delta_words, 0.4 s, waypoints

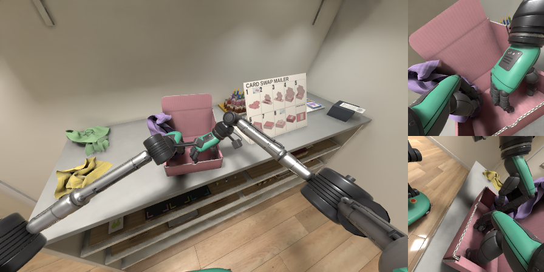R 8 473 384, -1 100 1, -98 -1 -20, 50, tips 15 14 124, 21 79 126, 4 79 125, -12 80 122, -28 82 109. L -88 417 387, 10 97 23, 12 22 -97, 0, tips 15 -46 123, 24 -46 124, 6 -48 124, -10 -43 56, -22 -42 51. Base. Head -6 33. Camera 490, 1 66 75, 100 -1 0

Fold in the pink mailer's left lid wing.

R right 1 down 12 tipright 1 open 3t496501500i501505501m500500500r500501500l500500500 L left 1 down 40 away 15 tipnear 3 ccw 3 tipleft 4t506465477i493518490m498518488r500500500l500500500 E501500
